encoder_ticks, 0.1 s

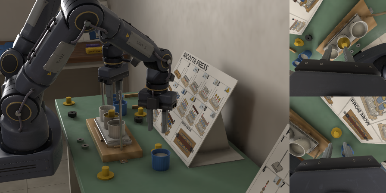R joints 13 30 19 102 -36 57 -24, 461 -223 98, 0 0 -100, 76 -65 0, 35. L joints -33 36 12 102 -25 59 10, 366 -41 142, 1 0 -100, -77 -64 0, 38. Torso joints 479. Base. Camera 61 -1455 645, 26 91 -32, 96 -28 0
2195,2388,2268,3207,1639,2694,1779,35,1670,2460,2183,3208,1760,2721,2161,38,479,0,0,2048

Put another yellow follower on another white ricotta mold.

2170,2426,2259,3196,1623,2676,1812,35,1729,2444,2171,3203,1752,2723,2092,35,479,0,0,2048
